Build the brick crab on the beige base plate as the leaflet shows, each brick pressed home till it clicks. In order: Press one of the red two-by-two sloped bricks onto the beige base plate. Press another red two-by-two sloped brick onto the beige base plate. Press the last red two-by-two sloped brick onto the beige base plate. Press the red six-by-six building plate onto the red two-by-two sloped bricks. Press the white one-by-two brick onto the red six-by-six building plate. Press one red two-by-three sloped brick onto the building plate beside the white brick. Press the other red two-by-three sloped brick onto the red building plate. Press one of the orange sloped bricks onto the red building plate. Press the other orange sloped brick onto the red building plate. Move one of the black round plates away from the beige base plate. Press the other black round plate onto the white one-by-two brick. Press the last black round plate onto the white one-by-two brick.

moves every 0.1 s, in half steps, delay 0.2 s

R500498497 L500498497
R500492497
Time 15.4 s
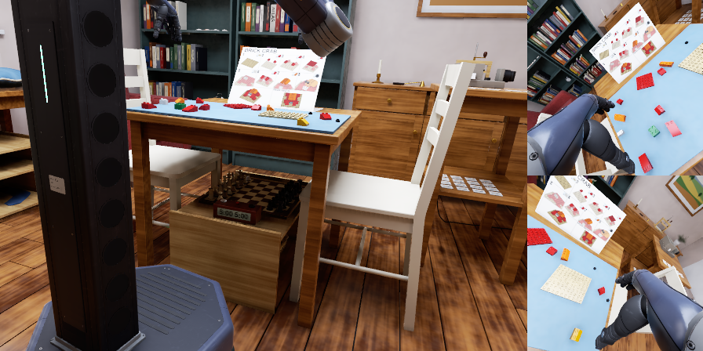C517 R537476551500600500547500588096t515488623i521606624m504606625r487607622l472604602e537475469 L416476594500600500453500412096t515512623i521394624m504394625r487393622l472396602e352476544

R500484497500502500500
R508480483500506500500
R519482461500510500500
R532490437500514500500
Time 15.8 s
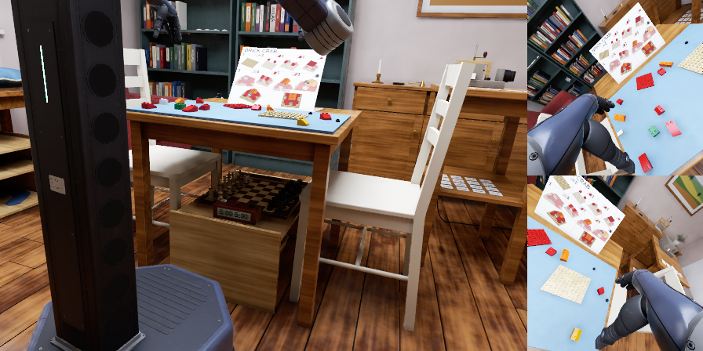C517 R537474551500600500548500588096t515488623i521606624m504606625r487607622l472604602e537474470 L416476594500600500453500412096t515512623i521394624m504394625r487393622l472396602e352476544

R544504418500516500500
R548512408500518500500
R549512407500520500500e488526433
R544510416500518500500e490520440
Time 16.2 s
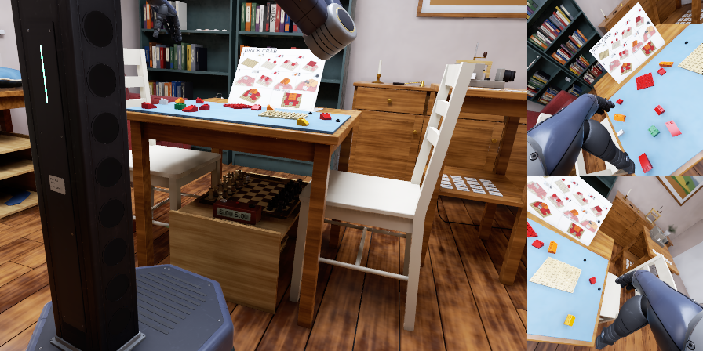C517 R545473537500600500558500582096t515488623i521606624m504606625r487607622l472604602e538476462 L416476594500600500453500412096t515512623i521394624m504394625r487393622l472396602e352476544

R536510430500514500500
R526508451497510500500
R517504469
R508500483500502500500
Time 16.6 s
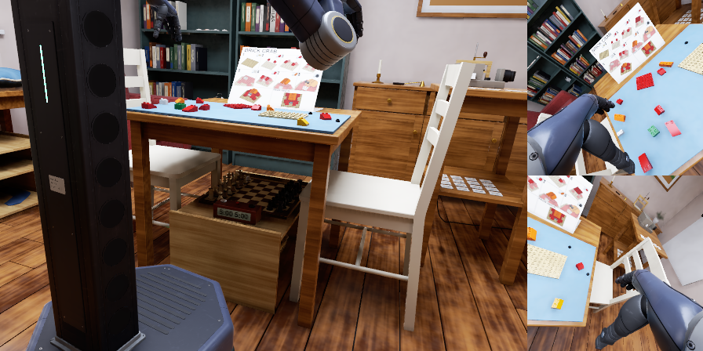C517 R554476520500600501567500574096t515488623i521606624m504606625r487607622l472604602e535482449 L417476594500600500453500412096t515512623i521394624m504394625r487393622l472396602e352476544

L499500499
R500498497
hold
hold
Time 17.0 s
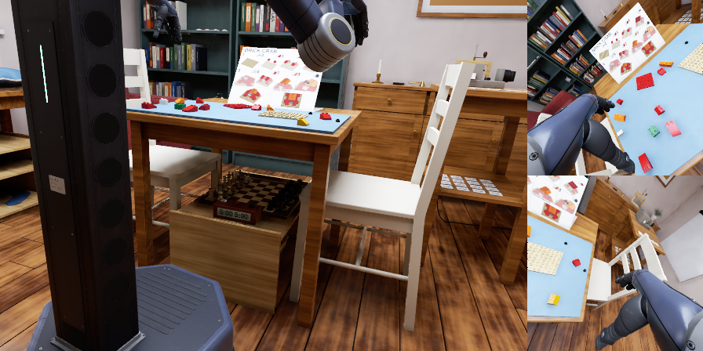C517 R556476517500600500568500573096t515488623i521606624m504606625r487607622l472604602e533483447 L416476594500600500453500412096t515512623i521394624m504394625r487393622l472396602e352476544

hold
hold
R497498497
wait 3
B501498495
B504494483
B507488467
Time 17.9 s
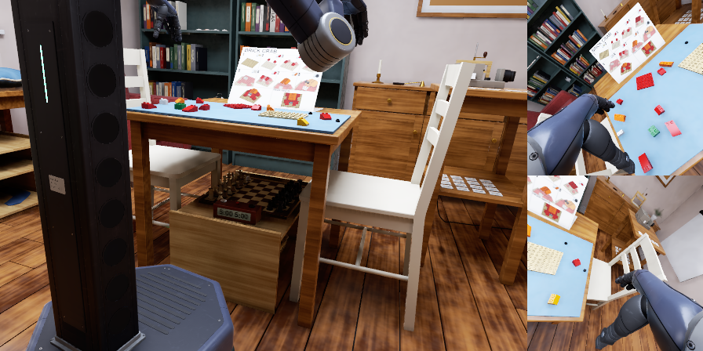C517 R556476517500600500568500573096t515488623i521606624m504606625r487607622l472604602e534483447 L417476594500600500453500412096t515512623i521394624m504394625r487393622l472396602e352476544

B509482452
B511478440
B513476434
B513475433
